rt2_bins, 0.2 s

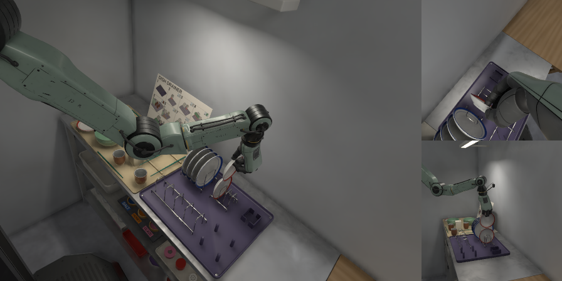R 684 -232 1075, 5 65 -76, 16 -76 -63, 0, tips 19 45 148, 31 63 150, 8 64 149, -13 52 68. Base. Camera 60 -622 1729, 59 51 -63, 74 -65 16

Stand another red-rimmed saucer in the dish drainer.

0 128 128 125 126 129 126 255 128 128 128 128 128 128 128 128 128 128 128 128 128 128 128
